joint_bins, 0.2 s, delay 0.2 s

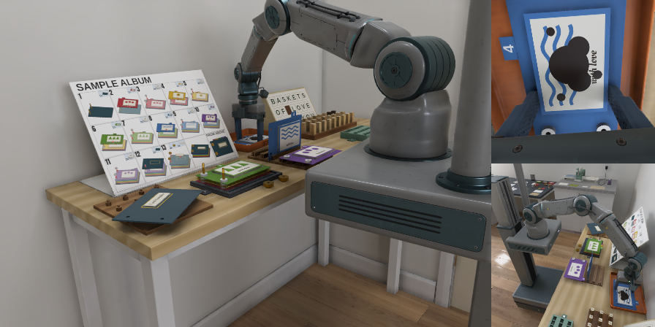R joints 15 65 -18 62 19 56 55, 669 -265 21, 0 0 -100, -100 -2 0, 80. Torso joints 511. Base. Camera -169 797 338, 60 -74 -29, -78 -62 -4

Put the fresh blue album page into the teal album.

128 126 128 129 128 130 128 213 128 128 128 128
